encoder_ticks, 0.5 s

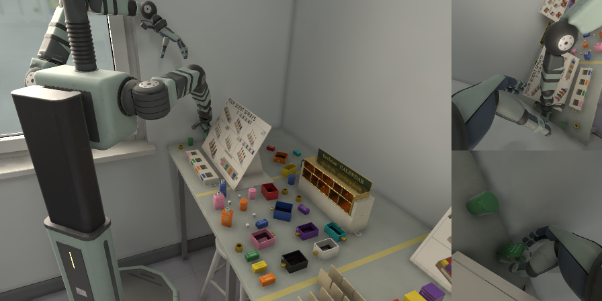R joints 97 0 11 59 -4 3 -55, 682 -132 53, 28 -27 -92, 70 71 1, 48, tips 13 9 105, 20 70 105, 5 70 104, -9 34 56. L joints 154 -6 18 74 -42 -48 -15, 491 -58 475, -1 0 -100, -30 95 0, 81, tips 13 10 103, 18 -89 104, 3 -89 105, -11 -90 102. Torso joints 812. Base. Camera -671 -727 708, 84 30 -46, 35 -94 2
3152,2052,2170,2723,2006,2082,1423,48,13,9,105,20,70,105,5,70,104,-9,34,56,3795,1983,2252,2891,1571,1503,1874,81,13,10,103,18,-89,104,3,-89,105,-11,-90,102,812,0,0,2048

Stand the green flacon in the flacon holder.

3150,2051,2170,2719,2008,2080,1423,32,13,17,105,20,61,105,5,61,105,-9,34,56,3795,1983,2252,2891,1571,1503,1874,81,13,10,103,18,-89,104,3,-89,105,-11,-90,102,812,0,0,2048
